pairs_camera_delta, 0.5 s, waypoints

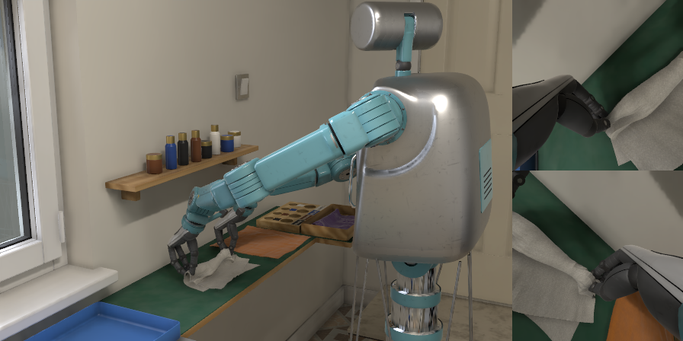R -82 247 1900, 12 98 15, -85 2 53, 0, tips 15 43 123, 25 52 125, 5 53 124. L -194 278 1739, 15 98 12, 87 -7 -49, 0, tips 15 -30 124, 20 -43 123, 5 -45 125. Base. Camera 678, -1 -98 -21

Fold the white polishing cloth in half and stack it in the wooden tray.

R: position x=+18 y=+4 z=-13 rotation rx=+2.4 ry=+4.2 rz=+4.5 thumb thumb_x=+3 thumb_y=+21 thumb_z=-10 index index_x=-6 index_y=-17 index_z=-8 middle middle_x=+0 middle_y=-7 middle_z=-4 | L: position x=+1 y=+0 z=+0 thumb thumb_x=+1 thumb_y=-9 thumb_z=-2 index index_x=-1 index_y=+2 index_z=-1 middle middle_x=+0 middle_y=+1 middle_z=-1 | base forward=+0 left=+0 turn_left=+0.0
